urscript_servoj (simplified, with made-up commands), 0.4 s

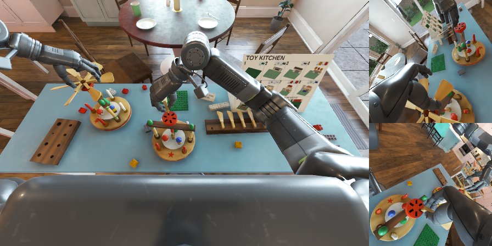R joints 58 13 -56 108 77 -88 -28, 337 71 302, 9 0 -100, -30 95 -3, 7, tips 15 36 124, 25 57 126, 6 58 125, -10 43 56, -22 42 51. L joints 60 74 -50 93 111 -77 -51, 432 381 333, 1 0 -100, -43 90 0, 74, tips 15 -2 125, 24 -92 126, 6 -92 126, -10 -40 66, -21 -39 60. Torso joints 373. Base. Head 0 62. Camera 57 4 705, 47 0 -89, 0 -100 0
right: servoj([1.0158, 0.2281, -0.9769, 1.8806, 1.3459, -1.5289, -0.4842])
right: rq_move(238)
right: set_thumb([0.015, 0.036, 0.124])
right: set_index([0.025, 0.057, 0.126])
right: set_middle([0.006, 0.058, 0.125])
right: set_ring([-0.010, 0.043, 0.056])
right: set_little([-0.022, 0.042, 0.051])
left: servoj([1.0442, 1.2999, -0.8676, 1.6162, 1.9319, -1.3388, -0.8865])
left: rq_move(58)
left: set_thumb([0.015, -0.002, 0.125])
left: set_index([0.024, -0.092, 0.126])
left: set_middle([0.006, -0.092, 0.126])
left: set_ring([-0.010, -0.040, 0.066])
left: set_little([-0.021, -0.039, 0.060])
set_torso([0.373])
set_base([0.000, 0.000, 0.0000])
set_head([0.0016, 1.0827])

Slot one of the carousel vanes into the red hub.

right: servoj([1.0066, 0.2325, -0.9804, 1.8805, 1.3403, -1.5201, -0.4914])
right: rq_move(255)
right: set_thumb([0.017, 0.059, 0.116])
right: set_index([0.022, 0.044, 0.121])
right: set_middle([0.005, 0.048, 0.120])
right: set_ring([-0.010, 0.042, 0.056])
left: servoj([1.0430, 1.3004, -0.8676, 1.6144, 1.9332, -1.3381, -0.8891])
left: rq_move(57)
left: set_middle([0.006, -0.092, 0.125])
set_base([0.000, 0.000, 0.0003])
